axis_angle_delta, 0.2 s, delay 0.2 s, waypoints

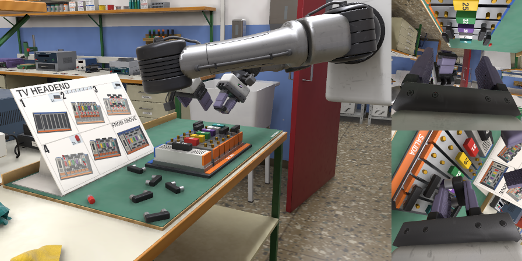R 443 -50 171, 27 59 -76, 47 61 64, 25. L 486 47 201, -16 -62 -77, 97 -25 0, 75. Base. Camera -74 1098 417, 46 -85 -25, -88 -47 -1

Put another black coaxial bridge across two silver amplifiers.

right position: 2.1 -0.8 0.7; rotation: 0.32 -0.49 0.81 9.9; gripper: 1.6
left position: 0.4 -3.3 0.1; rotation: 0.29 -0.96 0.06 0.4
base: 0.0 0.0 0.0
